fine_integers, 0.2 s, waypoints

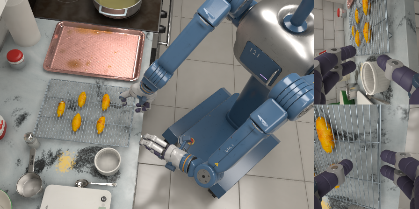R 595 -202 976, 24 -25 -94, -66 67 -34, 37, tips 0 -27 145, 12 26 147, -12 26 147. L 658 -37 1013, 25 -89 -39, -21 34 -92, 27, tips 0 23 145, 12 -22 147, -12 -22 147. Camera 939 223 1981, -37 -32 -87, -76 64 8
59488,-20243,97553,-11258,27509,-4889,3651,0,-2730,14540,1152,2632,14683,-1151,2631,14683,65836,-3733,101258,-4799,24960,-16867,2740,0,2263,14548,1151,-2188,14670,-1152,-2188,14670

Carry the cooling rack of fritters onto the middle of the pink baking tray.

58804,-21312,96633,-11243,27516,-4882,3665,0,-2759,14547,1151,2666,14691,-1151,2666,14691,65844,-3756,101263,-4798,24959,-16866,2753,0,2292,14557,1151,-2123,14693,-1152,-2123,14693
